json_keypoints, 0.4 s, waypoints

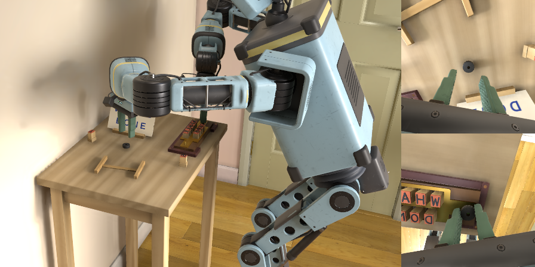R 348 -40 39, 1 0 -100, 36 -93 1, 23. L 532 197 61, 1 0 -100, 88 -47 1, 39. Base. Camera -129 1587 863, 25 -85 -46, -95 -31 5
{"right": {"points": [347.0, -39.4, 159.3, 340.5, -19.7, 39.1, 355.8, -59.7, 39.4]}, "left": {"points": [530.4, 197.3, 181.5, 557.8, 183.1, 61.8, 505.5, 211.1, 61.2]}, "base": [0.0, 0.0, 0.000]}

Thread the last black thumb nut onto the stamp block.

{"right": {"points": [351.1, -43.9, 155.8, 344.7, -26.1, 35.7, 358.6, -62.5, 35.9]}, "left": {"points": [530.9, 197.3, 181.2, 558.3, 183.1, 61.5, 506.0, 211.1, 60.9]}, "base": [-0.2, 0.0, 0.000]}
